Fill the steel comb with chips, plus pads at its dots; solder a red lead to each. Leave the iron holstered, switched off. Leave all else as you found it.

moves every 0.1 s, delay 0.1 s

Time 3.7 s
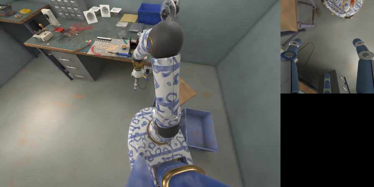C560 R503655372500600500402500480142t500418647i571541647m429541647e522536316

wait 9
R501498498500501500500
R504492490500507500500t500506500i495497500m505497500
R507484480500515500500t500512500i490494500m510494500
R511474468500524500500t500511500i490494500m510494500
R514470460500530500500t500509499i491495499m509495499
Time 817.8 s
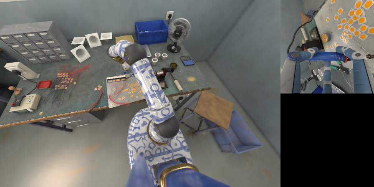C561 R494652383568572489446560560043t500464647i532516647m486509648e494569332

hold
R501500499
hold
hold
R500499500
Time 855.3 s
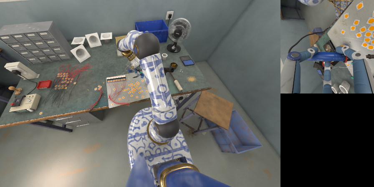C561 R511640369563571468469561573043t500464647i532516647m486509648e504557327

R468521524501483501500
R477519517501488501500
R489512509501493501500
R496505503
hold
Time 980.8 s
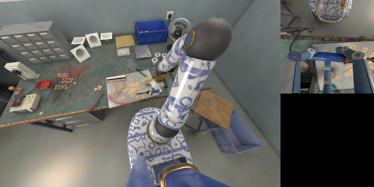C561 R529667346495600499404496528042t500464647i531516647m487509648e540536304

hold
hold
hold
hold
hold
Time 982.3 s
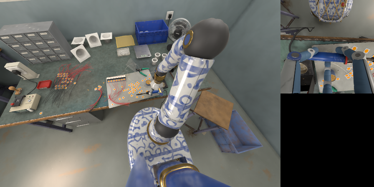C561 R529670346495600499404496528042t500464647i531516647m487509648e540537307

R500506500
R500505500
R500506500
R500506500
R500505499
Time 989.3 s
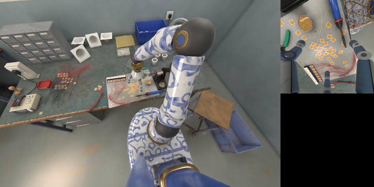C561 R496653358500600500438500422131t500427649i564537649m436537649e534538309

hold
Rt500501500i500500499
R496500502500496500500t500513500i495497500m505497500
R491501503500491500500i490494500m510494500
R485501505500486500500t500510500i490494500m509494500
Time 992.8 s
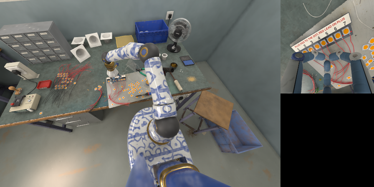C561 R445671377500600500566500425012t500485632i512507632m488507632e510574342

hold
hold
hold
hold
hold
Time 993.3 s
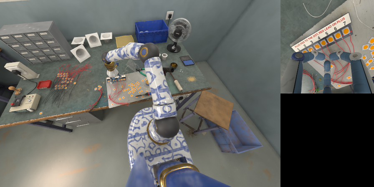C561 R445671377500600500566500425013t500485633i513507633m488507632e510574342

hold
hold
hold
hold
hold
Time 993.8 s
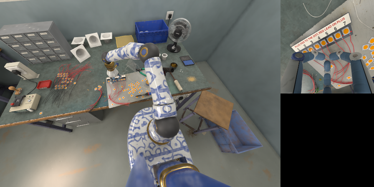C561 R445671377500600500566500425013t500485633i513507633m488507632e510574342

hold
hold
R510500502
R522501504
R535504506500499500500
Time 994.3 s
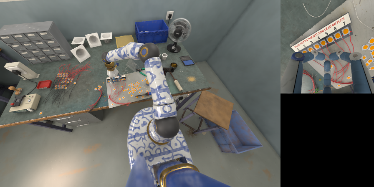C561 R446671377500600500566500425013t500485633i513507633m488507632e511574342

R540508507
R535513506
R523515504
R511511502
hold
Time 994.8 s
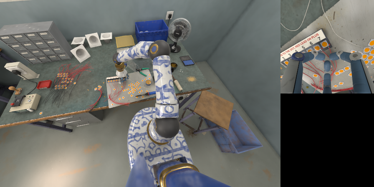C561 R462676380500600500566500425013t500485633i513507633m488507632e522572343

hold
hold
hold
hold
hold
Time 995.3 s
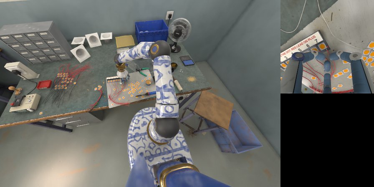C561 R463677380500600500566500425013t500485633i513507633m488507632e522572343

R497501499499500503500
R495501499499500507500
R495502500498500509500
R496502500498500509500
R498503500499500506500
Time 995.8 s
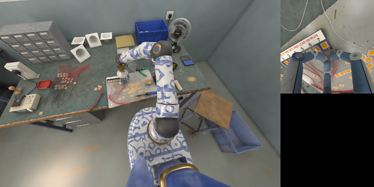C561 R462677380494600499566503425013t500485633i513507633m488507632e525573344

R499504500
R500504500
R500504500
R500502500
R499501501
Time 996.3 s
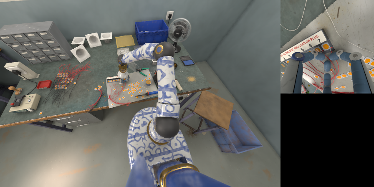C561 R461679380487599497566507425013t500485633i513507633m488507632e528575345

R499500502
hold
R500500501
hold
R500498501
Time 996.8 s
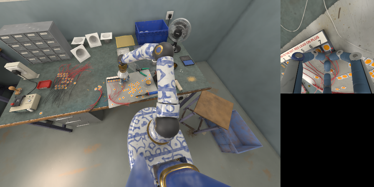C561 R460679380487599497566507425013t500485633i512507633m488507632e527575345

R501496500500500499500
R505496498501500493500
R508497497503500487500
R506498498503500489500
hold
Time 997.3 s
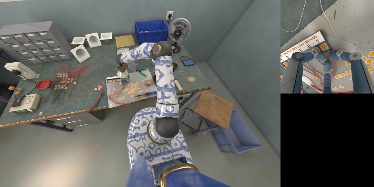C561 R462678380496600499566502425013t500485633i513507633m488507632e523573344

hold
hold
hold
hold
hold
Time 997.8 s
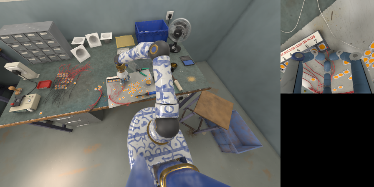C561 R463678380500600500566500425013t500485633i513507633m488507632e522572343

R498498500499500504500
R495497501498500508500
R494498501498500509500
R494501501498500509500
R497503501
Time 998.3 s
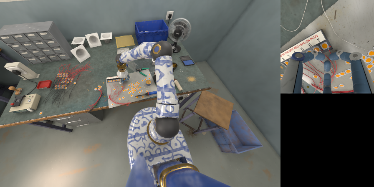C561 R462677380493600499566503425013t500485633i513507633m488507632e525573344

R499503501499500503500
R499504500
R500504500
R501503501
hold
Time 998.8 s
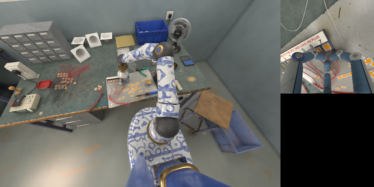C561 R460679380486599497566507425013t500485633i513507633m488507632e527575345

R501500501
hold
R500497500
R501496500500500499500
R504496498502500492500
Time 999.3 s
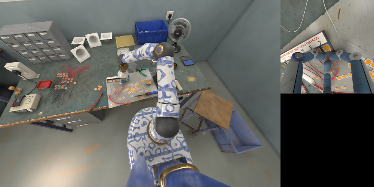C561 R461679380486599497566507425013t500485633i512507632m488507632e528575345

R507497497503500486500
R505498497503500489500
R503499499
R502499500500500499500
hold
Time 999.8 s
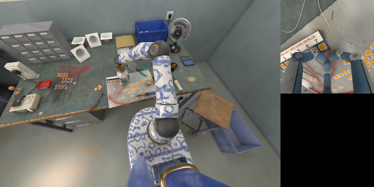C561 R463678380500600500566500425013t500485633i513507633m488507632e522572343

hold
hold
hold
R491499498
R480498496
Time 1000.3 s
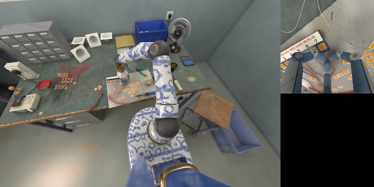C561 R463678380500600500566500425013t500485633i513507633m488507632e521572343

R468498494
R463499494
R467501494
R475502496
R486502498
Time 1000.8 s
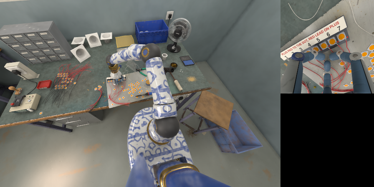C561 R448677377500600500566500425013t500485633i513507633m488507632e511576343

hold
hold
hold
hold
hold
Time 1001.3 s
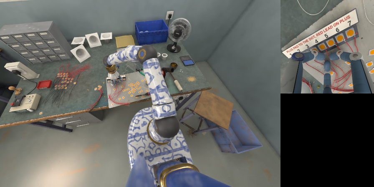C561 R445678377500600500566500425013t500485633i513507633m488507632e508578343

hold
R498498500499500504500
R496497501498500508500
R495498502498500509500
R494501503498500509500
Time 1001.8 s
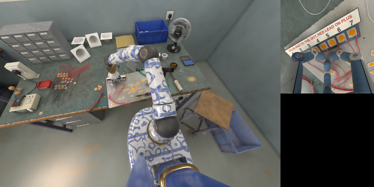C561 R444677377497600499566502425013t500485633i513507633m488507632e511577344

R496503502499500506500
R499504501
R499504499
R500504499
R501502499
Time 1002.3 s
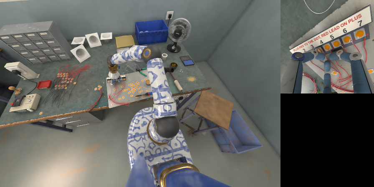C561 R442679378487599497566507425013t500485633i513507633m488507632e514579345

R501501498
R501500497e504501501
hold
Ri500501500
hold
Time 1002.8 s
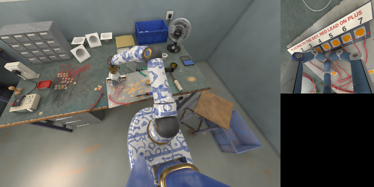C561 R442679377487599497566507425013t500485633i513507632m488507632e514580345

R500497499
R501495499500500499500
R505496500501500493500
R508498501503500487500
R506499500503500489500
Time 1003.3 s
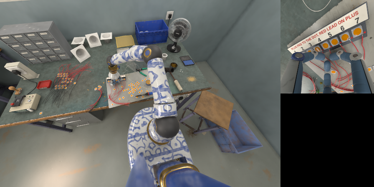C561 R443678377490599498566505425014t500485633i513507632m488507632e513579345

R502499500501500495500
R501499500
hold
hold
hold
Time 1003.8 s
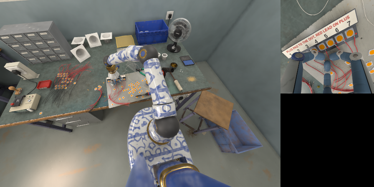C561 R445678377500600500566500425014t500485633i513507632m488507632e509578343

hold
R497498500499500504500
R495497500499500507500
R494499499498500509500
R494501500498500509500
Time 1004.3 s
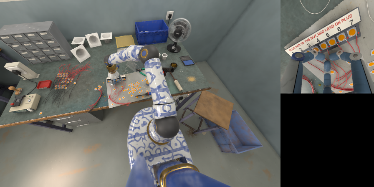C561 R444677377497600499566502425014t500485633i513507632m488507632e511578344

R496502500499500506500
R499503500
R500504500
R500504500
R501503501
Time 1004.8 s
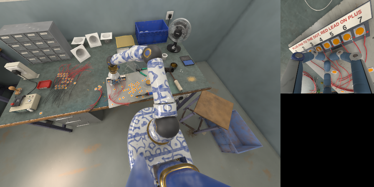C561 R442678376487599497566507425014t500485633i513507632m488507632e514579345

R501501502
R502500503
hold
R501500501
R500499501
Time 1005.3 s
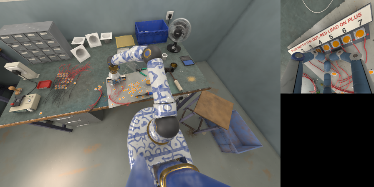C561 R442679377487599498566507425014t500485633i512508632m488507632e514580345

R500497501
R501495500500500499500
R505496498501500493500
R507497496503500487500
R505498496502500489500
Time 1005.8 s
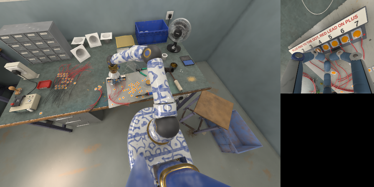C561 R443678377488599498566506425014t500485633i512508632m488507632e513579345

hold
R501500500
hold
hold
hold
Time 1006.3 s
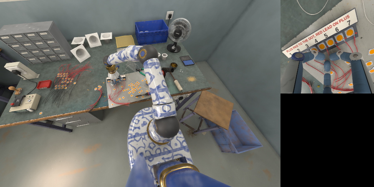C561 R445678376500600500566500425014t500485633i512508632m488507632e509578343

hold
R488498498
R476498496
R470500495
R472502495501500500500
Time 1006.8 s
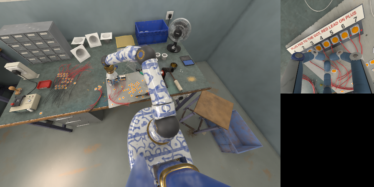C561 R442677376500600500566500425014t500485633i512508632m488507632e505579343

R483501497
R493501499
hold
hold
hold
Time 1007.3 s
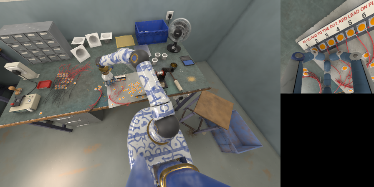C561 R432678375500600500566500425014t500485633i512508632m488507632e499582342

R501499500
hold
hold
hold
R499498501499500504500
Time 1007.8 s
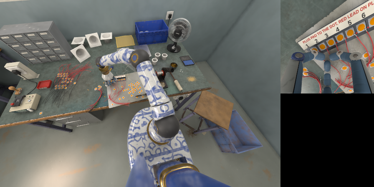C561 R433678375500600500566500425014t500485633i512508632m488507632e499582342

R497497502498500508500
R497498503498500509500
R497501502498500509500
R498502502
R499503501499500503500
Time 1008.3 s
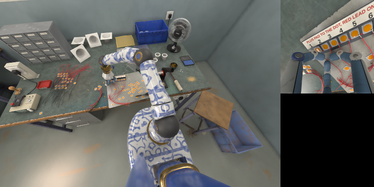C561 R431677375489599498566506425014t500485633i512508632m488507632e504582344

R499504500
R500504499
R500503499
R500501498
R501500498
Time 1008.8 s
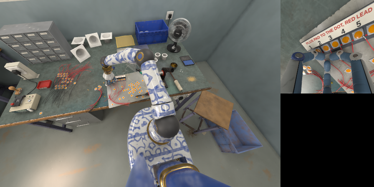C561 R431679375486599497566507425014t500485633i512508632m488507632e505583344

R501499498
R500500499
R500499499
R500497500
R501495500500500499500
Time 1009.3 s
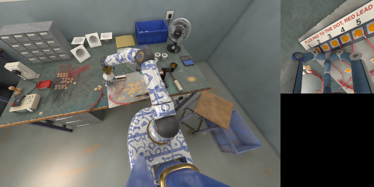C561 R431679375486599497566507425014t500485633i512508632m488507632e505583344

R503496499502500492500
R506497499503500486500
R504498499503500489500
hold
R501500500500500499500
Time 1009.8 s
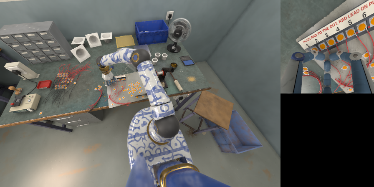C561 R433677375499600500566501425014t500485633i512508632m488507632e500581342

hold
hold
hold
hold
R499499501499500504500
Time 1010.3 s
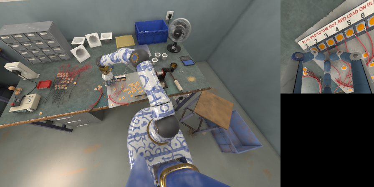C561 R433677374500600500566500425014t500485633i512508632m488507632e499582342

R497498502499500508500
R497499503498500509500
R496501502498500509500
R497503502499500506500
R499503500
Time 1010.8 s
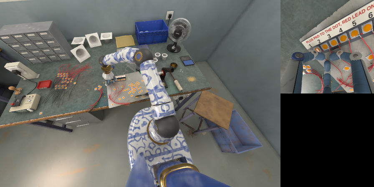C561 R431677375489599498566506425014t500485633i512508632m488507632e504582344

R500504500
R500504500
R500502499
hold
R501500499
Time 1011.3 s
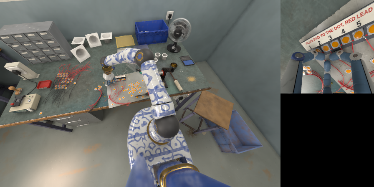C561 R431679375486599498566507425014t500485633i512507632m488507632e505583344

hold
R500498500
R501495499500500499500i501500501
R503495498501500493500
R505497498502500487500
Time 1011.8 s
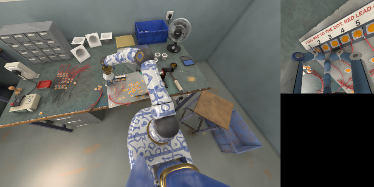C561 R431678375487599498566507425014t500485633i513507632m488507632e505582344

R503499499502500489500
hold
hold
hold
hold
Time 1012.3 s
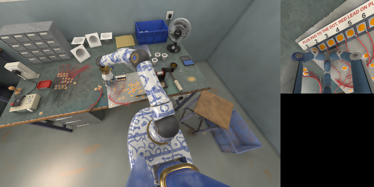C561 R433678375500600500566500425014t500485633i513507633m488507632e499582342

hold
hold
R495498498
R489497497
R486499497
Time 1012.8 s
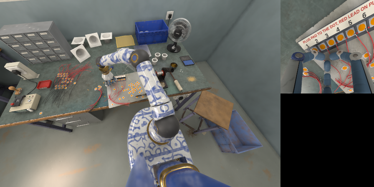C561 R432677374500600500566500425014t500485633i513507633m488507632e499582341

R487501498
R492502498
hold
R500500500501500500500
R500499500
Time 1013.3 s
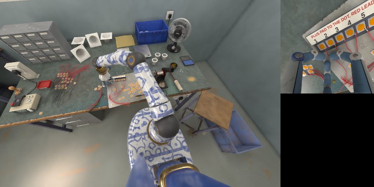C561 R427678373500600500566500425014t500485633i513507633m488507632e495584341

hold
hold
hold
R497499501499500503500
R495497502498500507500
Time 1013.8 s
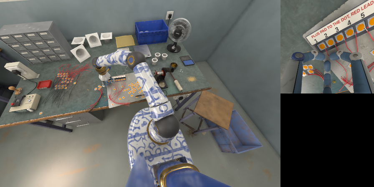C561 R427677373500600501566501425014t500485633i513507633m488507632e494584340

R494498503498500509500
R494500503498500509500
R495503501498500506500
R499504501499500503500
R500504500
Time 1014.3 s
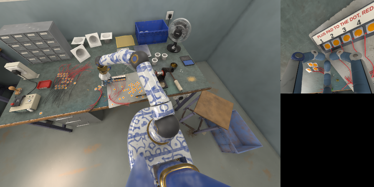C561 R424678374487599497566506425014t500485633i513507633m488507632e499585343

R500504500
R501502499
R502501498
hold
Ri500500499
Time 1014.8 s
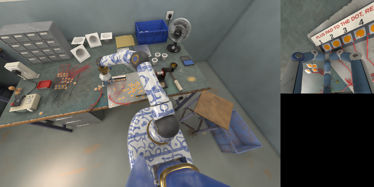C561 R424679374487599497566507425014t500485633i513507633m488507632e499585343

R500497500
R501495500501500499500i500501500
R505495499502500492500
R508497498503500487500
R506498498502500489500
